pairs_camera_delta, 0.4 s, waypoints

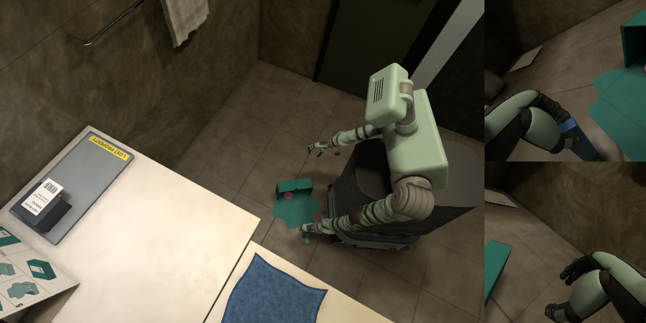R 438 -45 1716, -23 63 74, -93 -38 4, 40, tips 12 13 104, 18 66 105, 4 66 105. L 368 387 1639, 8 29 95, 99 -11 -6, 10, tips 13 -27 104, 18 -49 105, 4 -50 105. Base. Camera 1757, -2 -49 -87

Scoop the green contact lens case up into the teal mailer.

R: position x=-1 y=+0 z=+0 grip=+1 thumb thumb_x=+0 thumb_y=+0 thumb_z=+0 middle middle_x=+0 middle_y=+0 middle_z=+0 | L: position x=+10 y=+7 z=-27 rotation rx=+0.0 ry=+0.2 rz=-0.3 grip=-10 thumb thumb_x=+1 thumb_y=-21 thumb_z=-8 index index_x=-1 index_y=+14 index_z=-6 middle middle_x=+0 middle_y=+7 middle_z=-3 | base forward=+0 left=+0 turn_left=+0.0
